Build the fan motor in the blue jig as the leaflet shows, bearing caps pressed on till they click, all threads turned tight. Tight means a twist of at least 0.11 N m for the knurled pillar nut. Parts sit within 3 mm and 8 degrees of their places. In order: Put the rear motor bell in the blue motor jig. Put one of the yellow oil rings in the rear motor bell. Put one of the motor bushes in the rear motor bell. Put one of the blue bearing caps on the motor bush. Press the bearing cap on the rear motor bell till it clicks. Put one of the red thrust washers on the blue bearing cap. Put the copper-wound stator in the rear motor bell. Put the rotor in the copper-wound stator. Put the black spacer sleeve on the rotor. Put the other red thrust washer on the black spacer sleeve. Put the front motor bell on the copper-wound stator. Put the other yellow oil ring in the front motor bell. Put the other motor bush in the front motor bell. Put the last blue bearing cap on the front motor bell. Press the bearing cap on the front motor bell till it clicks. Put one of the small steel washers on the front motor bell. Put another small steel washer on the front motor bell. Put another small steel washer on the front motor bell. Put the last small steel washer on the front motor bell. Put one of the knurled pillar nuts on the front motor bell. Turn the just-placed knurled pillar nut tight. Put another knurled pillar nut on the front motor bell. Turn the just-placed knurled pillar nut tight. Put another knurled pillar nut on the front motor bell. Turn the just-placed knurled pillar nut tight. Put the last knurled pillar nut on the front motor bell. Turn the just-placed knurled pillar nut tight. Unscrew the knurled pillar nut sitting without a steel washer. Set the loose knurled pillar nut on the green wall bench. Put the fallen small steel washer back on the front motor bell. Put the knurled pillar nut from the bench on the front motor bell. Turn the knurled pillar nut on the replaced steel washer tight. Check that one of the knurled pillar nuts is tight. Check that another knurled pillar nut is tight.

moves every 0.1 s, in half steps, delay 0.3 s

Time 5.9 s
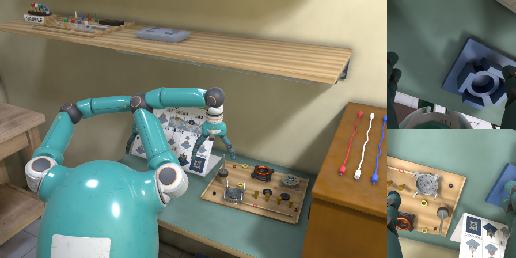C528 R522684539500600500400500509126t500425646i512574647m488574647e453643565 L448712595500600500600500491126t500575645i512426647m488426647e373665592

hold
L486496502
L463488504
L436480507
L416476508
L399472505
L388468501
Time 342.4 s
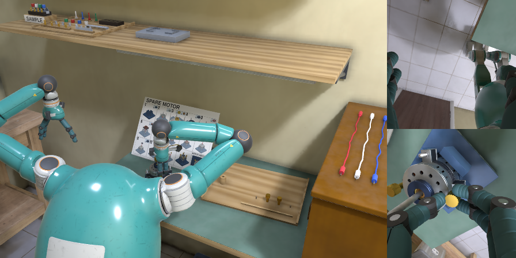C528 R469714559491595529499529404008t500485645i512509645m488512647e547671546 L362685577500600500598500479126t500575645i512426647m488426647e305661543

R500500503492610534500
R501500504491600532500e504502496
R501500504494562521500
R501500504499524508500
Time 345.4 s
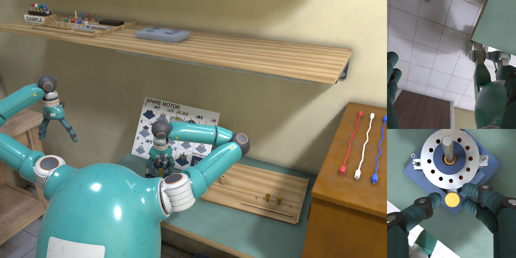C528 R468714559491595529583491556020t500482645i512518647m488518647e545677549 L362685577500600500598500479126t500575645i512426647m488426647e305662543

R501500499511392467500t500501500i500495500m500495500
R503502500509398468500t500499500i500495500m500495500
R501502501504436480500i500495500m500494500
R500502500500484494500t500502500i500499500m500499500
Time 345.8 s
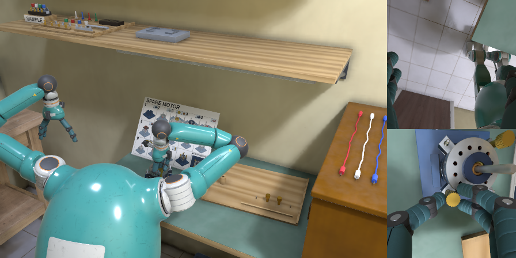C528 R469714559491595529513472595012t500484646i512513647m488513647e543682551 L362685577500600500598500479126t500575645i512426647m488426647e305662543

R500500500496542514500t500507498i500497499m500498499
R499500499494586527500t500511496i500495497m500496497
R499500501491606532500t500509496m500495497e505480493
R499500501489608533500t500509497i500493498m500494498
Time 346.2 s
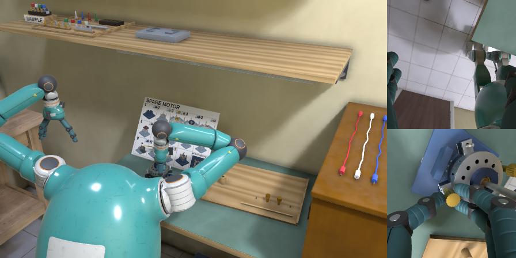C528 R469714559491595529517473595010t500484646i512511647m488511647e543683551 L362685577500600500598500479126t500575645i512426647m488426647e305662543

R499498501489608533500i500493498e511466485
R499498501492610534500m500494498
R500498503492610534500t500509496
R498498504491610535500t500508497i500495498e506486492
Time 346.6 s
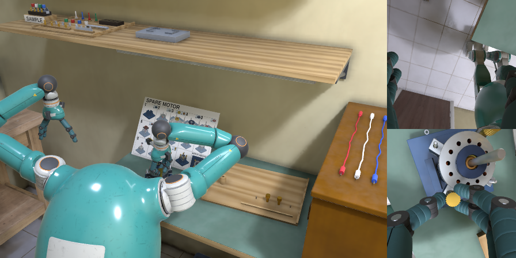C528 R468714559491596528579489561008t500485646i512511647m488510646e545678550 L362685577500600500598500479126t500575645i512426647m488426647e305662544

R498498504491610535500
R498498504491610535500t500510496i500495498
R500500503491610535500t500511495i500494497m500492497e505484490
R501500504492608534500t500512495i500493497m500490497
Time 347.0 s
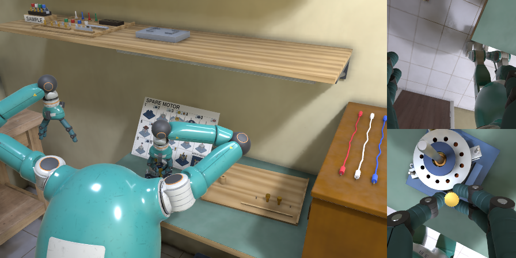C528 R468714559491595529595516474008t500485646i512510647m488511646e546674548 L362685577500600500598500479126t500575645i512426647m488426647e305662543

R501500504492608534500
R501498504491610535500i500494498
R501500504491610535500
R501500504491610535500e504484489
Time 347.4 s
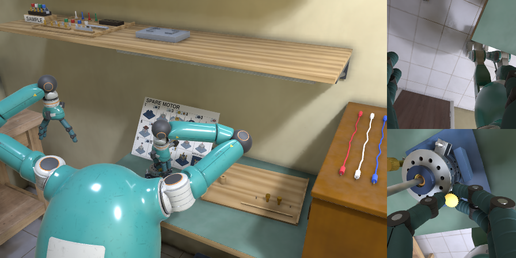C528 R469714559491595529550529419008t500486646i512509646m488512647e547672546 L362685577500600500598500479126t500575645i512426647m488426647e305662543

R501500501492608534500
R501500501492608534500t500510495m500488495
R500500503491610535500e501502499
R500500503491602532500e498516507
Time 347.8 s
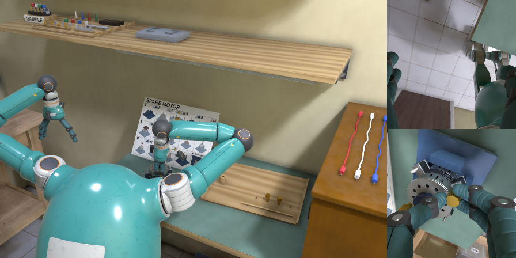C528 R469714559491595529468525409008t500486646i512509646m488512647e548669544 L362685577500600500598500479126t500575645i512426647m488426647e305662543

R500500503496564520500
hold
R498500504501504501500
hold
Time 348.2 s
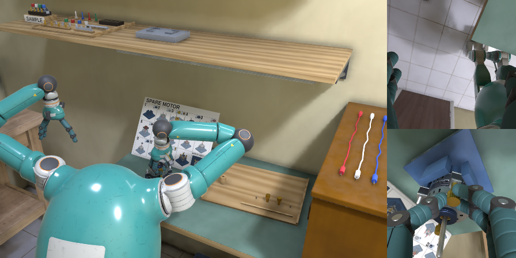C528 R469714559492596528413507451007t500487645i512509646m488512647e547670545 L362685577500600500598500479126t500575645i512426647m488426647e305662543

R500500500500500500500
hold
Rt500509497i500495499m500487495
hold
Rt500508497i500496499m500489495
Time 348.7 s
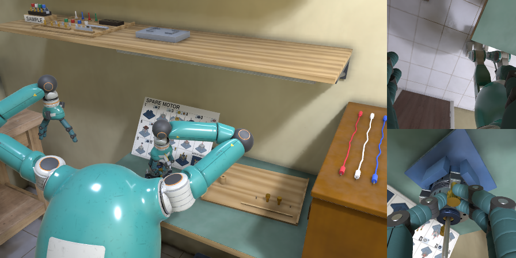C528 R469714559492596528413507451007t500487645i512509646m488512647e547670545 L362685577500600500598500479126t500575645i512426647m488426647e305662544

R500500503t500503499i500498500m500496498
R500500506500496500500t500500499i500501500m500501500
R500500506505462490500t500498500i500502500m500502500
R498500504509420476500t500497500i500503500m500503500
R498500504510396469500t500496500i500504500m500504499
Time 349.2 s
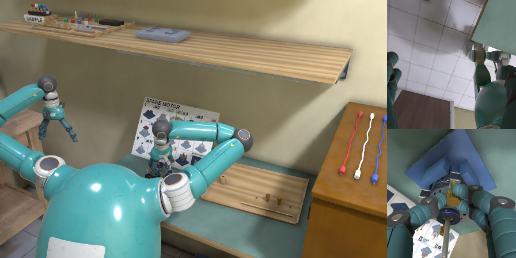C528 R469714559492596528416508447009t500486645i512510646m488513648e547670545 L362685577500600500598500479126t500575645i512426647m488426647e305662544

R498502504511390467500t500492500i500509500m500509499
R499502501509390465500t500494500i500509500m500507499
R497500500509390465500i500508500
R497500500511390467500i500503500m500501499
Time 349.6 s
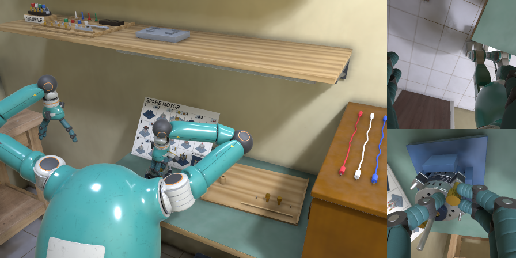C528 R469714560491595529468525409019t500481645i512516646m488518647e547673546 L362685577500600500598500479126t500575645i512426647m488426647e305662544

R499500499509392468500i500499500
R499500499509392468500
R499502499509390465500e495508507
R499500499511390467500
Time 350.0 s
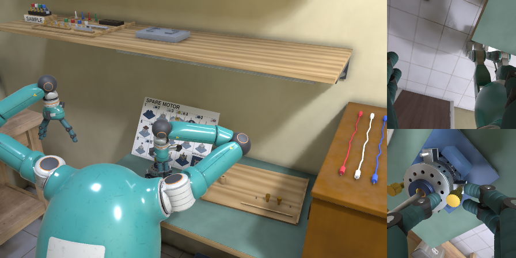C528 R469714560491595529550529418028t500478645i512523646m488522646e546677548 L362685577500600500598500479126t500575645i512426647m488426647e305662544

R499500499511392467500e501494499
R500502497511392467500e503488495
R501500499511392467500t500502500i500498500m500499500
R501500499509392468500t500504500i500496500m500496500
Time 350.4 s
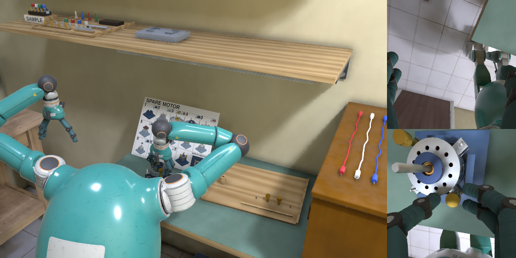C528 R468714559491595529598514485027t500478645i512521646m488522646e545678549 L362685577500600500598500479126t500575645i512426647m488426647e305662543

R501502499508392466500
R501500499509392465500t500504500i500496500
R499500499511390467500t500504500i500496500m500496500e489522512
R501500499509392468500t500504501i500496501m500497501
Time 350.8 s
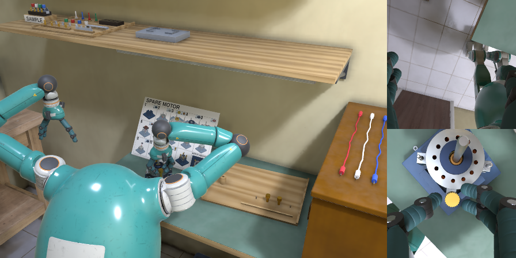C528 R469714559491595528572486568020t500481645i512518646m488518646e545679550 L362685577500600500598500479126t500575645i512426647m488426647e305662543

R503502500509394468500t500504500i500496500m500497500
R501500501507428478500t500499500i500495500m500496500
R500500500503474492500i500494500m500495500e494510505
R500500500497532508500
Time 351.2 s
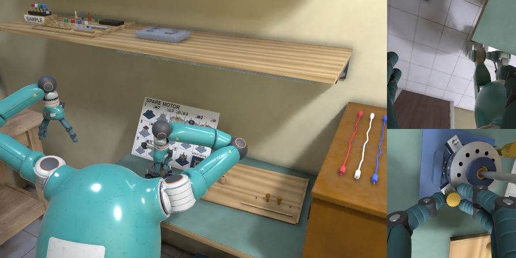C528 R469714559491595529507472596014t500484646i512514647m488516646e543683551 L362685577500600500598500479126t500575645i512426647m488426647e305662544

R500502500491580524500i500500499m500496501
R499500501491604532500m500495500e509482492
R500500500492608534500t500504499i500496499m500498499
R497500500492608534500t500508497i500492498m500495497e511462485
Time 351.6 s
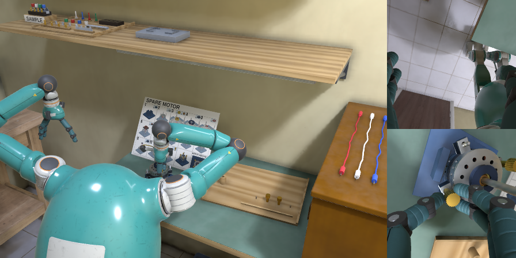C528 R469714559491595529534476591012t500482646i512511647m488511647e543684552 L362685578500600500598500479126t500575645i512426647m488426647e305662544

R497500500489608533500t500511496i500489497m500493496
R499498501489610533500t500507497i500493497m500494497
R500498503491608535500t500506498i500495498e506484489
R500498503491608535500
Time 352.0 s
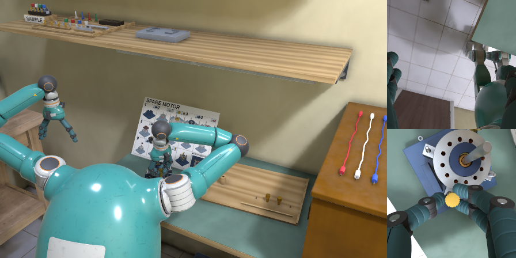C528 R468714559492595529588494547009t500484645i512509646m488511647e545678549 L362685577500600500598500479126t500575645i512426647m488426647e305662544

R499498501491610535500
R500498503492610534500t500507497m500492497
R500498503491608532500t500509496i500496498m500490496e505484493
R500500503491608535500i500495498m500489496
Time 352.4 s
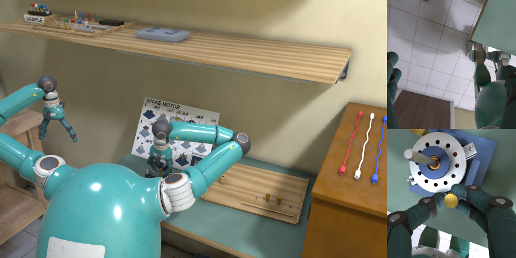C528 R469714559491595529589521458009t500484645i512507646m488513647e546675548 L362685577500600500598500479126t500575645i512426647m488426647e305661543

R500498503491610535500t500509496
R501498504492610534500
R501500504492610534500i500496499e503486492
R500500503492608534500
